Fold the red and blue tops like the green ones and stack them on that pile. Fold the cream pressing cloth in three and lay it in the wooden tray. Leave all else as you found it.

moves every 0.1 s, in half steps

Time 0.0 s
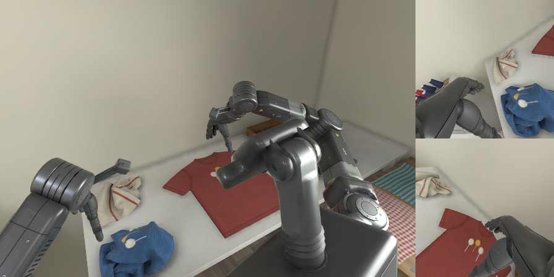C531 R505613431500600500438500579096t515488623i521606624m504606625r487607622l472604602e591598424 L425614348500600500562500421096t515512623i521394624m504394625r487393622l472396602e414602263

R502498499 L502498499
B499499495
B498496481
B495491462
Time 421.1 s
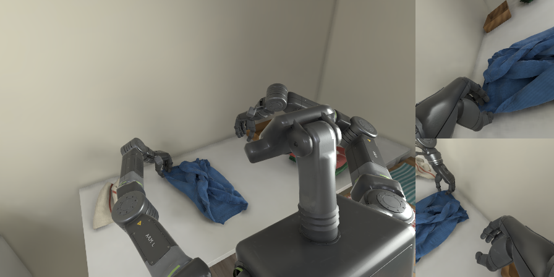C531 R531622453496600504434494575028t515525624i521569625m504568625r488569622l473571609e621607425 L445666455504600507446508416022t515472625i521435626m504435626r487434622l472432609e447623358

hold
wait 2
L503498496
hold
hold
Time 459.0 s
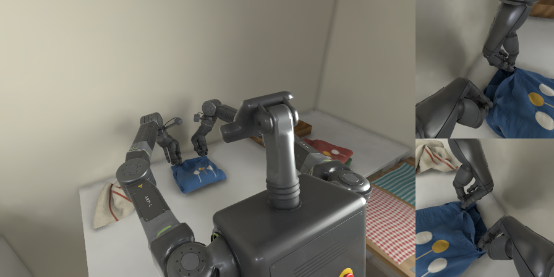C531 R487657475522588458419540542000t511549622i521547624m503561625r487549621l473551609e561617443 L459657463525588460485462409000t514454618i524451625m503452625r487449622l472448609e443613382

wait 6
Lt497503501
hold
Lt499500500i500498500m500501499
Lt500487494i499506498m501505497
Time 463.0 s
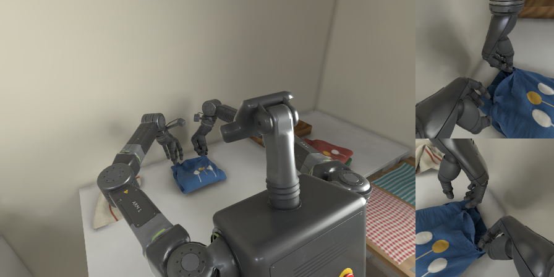C531 R487657475522588458419540542000t511549622i521547624m503561625r487549621l473551609e561617443 L459652460518594472492473404029t509477624i526430625m503435625r487434622l473434609e433611375

L509492475520494516500e459486458
L512496471523492517500t503499500i498501500
L513500470523490517500t502499500i497501500
L513500473520490516500
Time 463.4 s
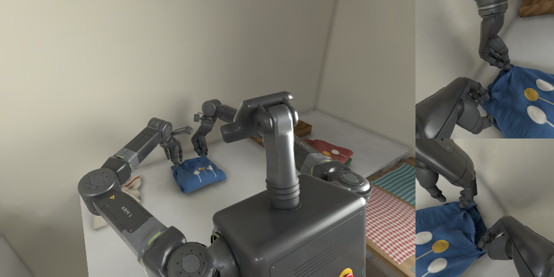C531 R487657475522588458419540542000t511549622i521547624m503561625r487549621l473551609e561617443 L461652455508599488500488401029t512476624i523431625m503433625r487432621l472430610e425608366

L513504477517494514500t501499500i498501500
L509510484515498510500t501499500
L508518489514500508500t501499500
L507522492512500505500t501499500m501500500
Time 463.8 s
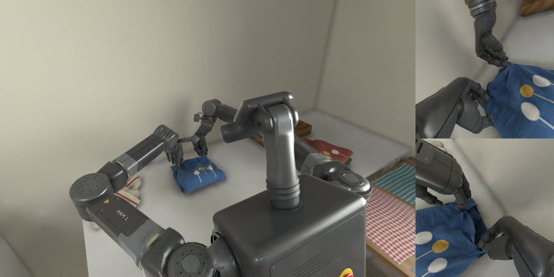C531 R487657475522588458419540542000t511549622i521547624m503561625r487549621l473551609e561617443 L462655453501600498502498400027t513475624i522432625m503433625r487432621l472430610e422609362

L503514494506500503500
Lt502499500i499501500
hold
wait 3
L503498501
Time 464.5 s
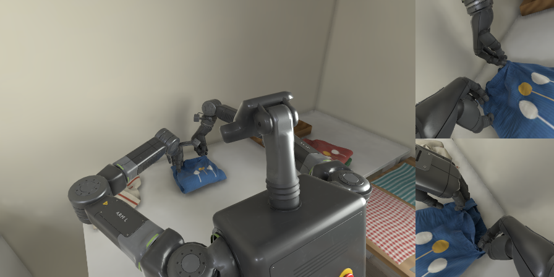C531 R487657475522588458419540542000t511549622i521547624m503561625r487549621l473551609e561617443 L462656453500600500502500400026t515474624i521433625m504432625r487432621l472430610e421610361

hold
hold
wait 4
L501502497
L503506496
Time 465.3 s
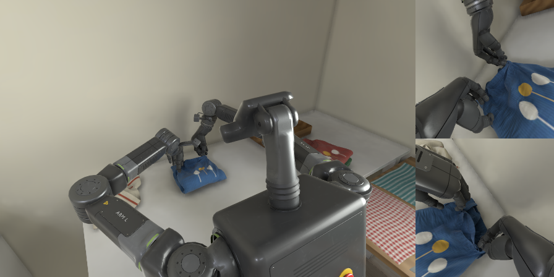C531 R487657475522588458419540542000t511549622i521547624m503561625r487549621l473551609e561617443 L462657453500600500502500400026t515474624i521433625m504432625r487432621l472430610e421610361

L503512496
L504514498
L504516498503500501500
L504514498
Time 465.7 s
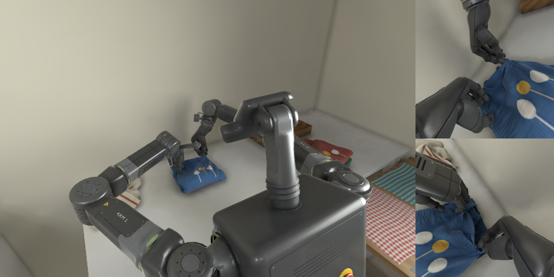C531 R487657475522588458419540542000t511549622i521547624m503561625r487549621l473551609e561617443 L463660453500600500502500400026t515474624i521433625m504432625r487432621l472430610e421611361

L503512496
L501510497
hold
L502502499
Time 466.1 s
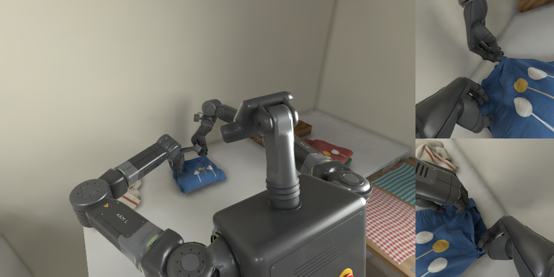C531 R487657475522588458419540542000t511549622i521547624m503561625r487549621l473551609e561617443 L463662453500600501502501400026t515474624i521433625m504432625r487432621l472430610e421613361

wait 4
Lt500500501
hold
L501500497
Lt499499500
hold
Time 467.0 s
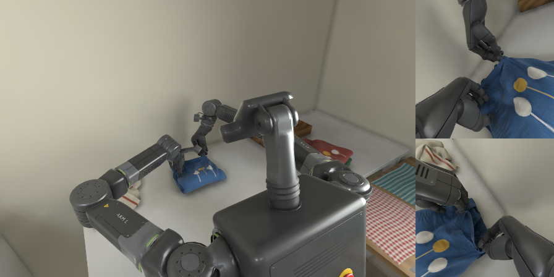C531 R487657475522588458419540542000t511549622i521547624m503561625r487549621l473551609e561617443 L463662453500600501502501400025t515473625i521433625m504432625r487432621l472430610e421613361

L502498499
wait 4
Lt500501500
L502500499t501501499
hold
hold
hold
Lt500499500m500501500r500504500l500503500
